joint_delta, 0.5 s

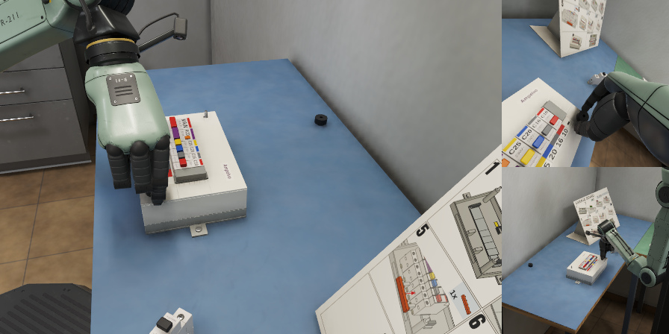R joints 69 -3 119 -32 -95 53, 132 -422 81, 0 0 -100, -67 -75 0, 14, tips 20 32 149, 20 77 151, 8 54 85, -13 51 75. Torso joints 741. Base. Camera -196 -732 451, 71 35 -61, 46 -89 3

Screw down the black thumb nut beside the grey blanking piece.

R500501499500499500487t482509500i517491500m500500500r500500500 B500500500
